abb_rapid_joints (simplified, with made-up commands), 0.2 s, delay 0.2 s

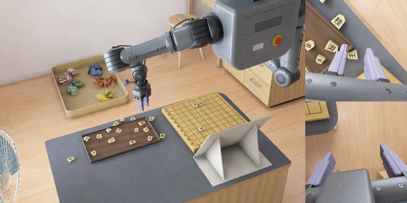R joints -13 -1 -12 130 27 -102 -104, 376 -168 194, 25 21 -95, 97 -3 25, 94. L joints 57 64 -93 102 -60 -20 -27, 369 365 76, 0 0 -100, 50 -87 0, 36. Torso joints 554. Base. Camera -1150 994 1305, 74 -33 -59, -45 -89 -7
T_ROB_R: MoveAbsJ [-13.0,-1.1,-11.9,129.7,26.8,-101.7,-104.4], v10, fine, tool0;
T_ROB_R: g_MoveTo 94.0;
T_ROB_L: MoveAbsJ [57.1,64.1,-92.6,102.1,-60.3,-19.9,-27.3], v10, fine, tool0;
T_ROB_L: g_MoveTo 35.8;
Set_torso [554.3];
Set_base [0.0,0.0,0.0];

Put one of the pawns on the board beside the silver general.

T_ROB_R: MoveAbsJ [-12.9,-1.1,-12.0,129.7,26.8,-101.7,-104.4], v10, fine, tool0;
T_ROB_L: MoveAbsJ [53.9,66.3,-88.1,89.2,-57.9,-13.1,-8.3], v300, fine, tool0;
